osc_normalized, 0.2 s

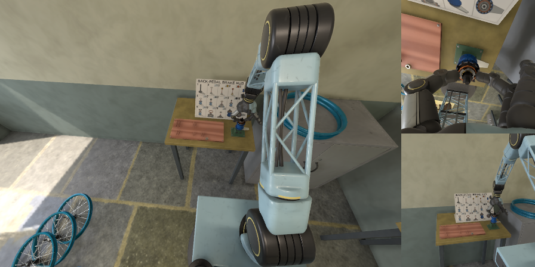R 715 -13 121, 0 1 -100, 15 -99 -1, 32, tips 0 -30 159, 30 115 165, 0 26 160, -30 115 165. Camera 15 209 867, 60 5 -79, 8 -100 0

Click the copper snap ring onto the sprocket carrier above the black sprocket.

[0.000, 0.000, 0.000, 0.000, 0.000, 0.000, 0.78, 0.000, 0.000, 0.000, 0.000, 0.007, -0.004, 0.000, 0.000, 0.000, 0.000, 0.007, -0.008]
